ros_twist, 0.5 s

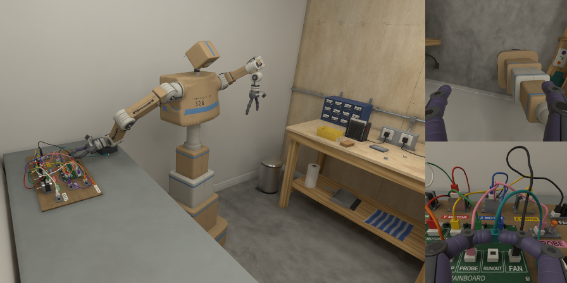R -308 -730 72, -30 -91 -28, -95 31 1, 6, tips 0 -13 129, 0 10 130. L 313 262 295, 0 0 -100, 0 -100 0, 126, tips 0 75 146, 0 -74 147. Base. Camera 1184 -1415 814, -54 75 -38, 80 60 6

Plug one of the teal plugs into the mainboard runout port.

right_twist: {linear: {x: 0.001, y: 0.000, z: -0.007}, angular: {x: 0.00, y: 0.00, z: 0.00}}
right_gripper: {position: 0.000}
right_thumb: {thumb_x: 0.000, thumb_y: 0.000, thumb_z: 0.000}
right_index: {index_x: 0.000, index_y: 0.000, index_z: 0.000}
left_twist: {linear: {x: 0.001, y: 0.000, z: 0.000}, angular: {x: 0.00, y: 0.00, z: 0.00}}
left_gripper: {position: 0.126}
left_thumb: {thumb_x: 0.000, thumb_y: 0.000, thumb_z: 0.000}
left_index: {index_x: 0.000, index_y: 0.000, index_z: 0.000}
cmd_vel: {linear: {x: 0.000, y: 0.000}, angular: {z: 0.000}}
